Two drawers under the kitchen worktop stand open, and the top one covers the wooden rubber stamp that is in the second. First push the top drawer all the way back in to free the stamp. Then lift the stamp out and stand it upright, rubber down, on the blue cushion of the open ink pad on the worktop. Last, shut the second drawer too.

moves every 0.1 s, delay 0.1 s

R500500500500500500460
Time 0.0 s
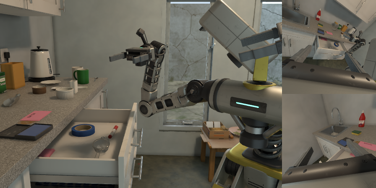C513 R482523487435514425425501566110e511584547 L559509405416532544537476590110e625548342

R502504502501499499460
R505509505502498498460
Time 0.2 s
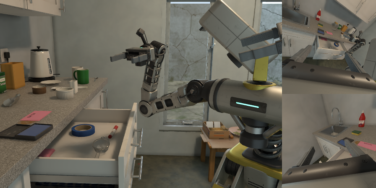C513 R482523487435514425425501566083e511584547 L559509405416532543537476590110e625548342

R508519511504496496460
R512531517507494494460
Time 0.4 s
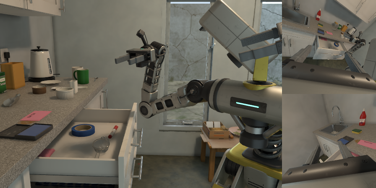C513 R484525488437517424423502564044e512585546 L559509405416532544537476590110e625548342

R514541521509493492470e515525496
R514548522510492492500e530528505
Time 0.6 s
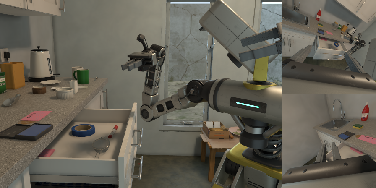C513 R487533492442524422420502561004e513590545 L559509405416532544537476590110e625548342

R513552523510493492500e542529510
R512553523510495493500e550527511
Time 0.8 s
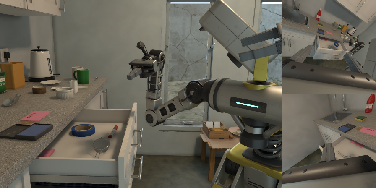C513 R490544497448533421417503556000e519596545 L559509405416532544537476590110e625548342

R512553521509496494500e556524511
R512553520509497494500e562519510
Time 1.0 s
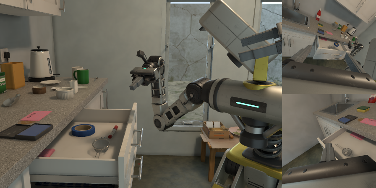C513 R492555502452541422416503554000e530602547 L559509405416532544537476590110e626548342

R514553520509498495500e566513508
R516552520509498495500e569507505
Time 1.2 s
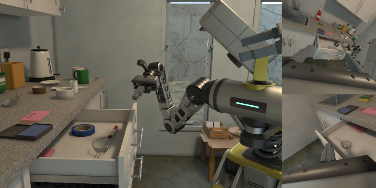C513 R495566506455547424415503552000e543606549 L559509405416532544537476590110e625548342

R519551519508499496500e571500502
R521550519508501496500e572494498
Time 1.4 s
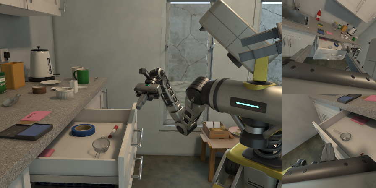C513 R498578510458553427414503551000e558608550 L559509405416532544537476590110e625548342

R524548519508502497500e565495489
R526546518508502497500e552501477
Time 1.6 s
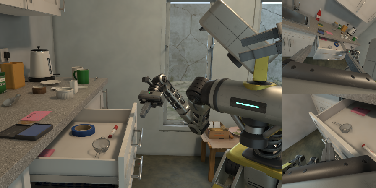C513 R503588514459559430415502553000e573607549 L559509405416532544537476590110e625548342

R523543515507501497500e543500476
R516539512505501498500e536495482
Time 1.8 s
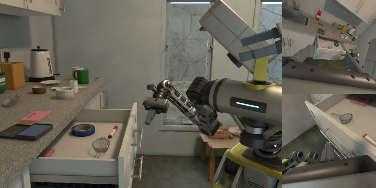C513 R509598518459563434416501554000e585608545 L559509405416532544537476590110e625548342

R504531510504501499500e520497490
R492522506502501499500
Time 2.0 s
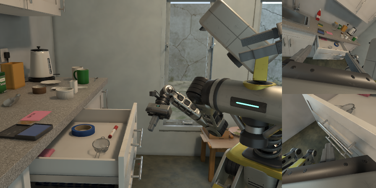C513 R512606520459566437416500554000e593607540 L559509405416532544537476590110e626548342

R483513503501501499500
R479506502501502499500
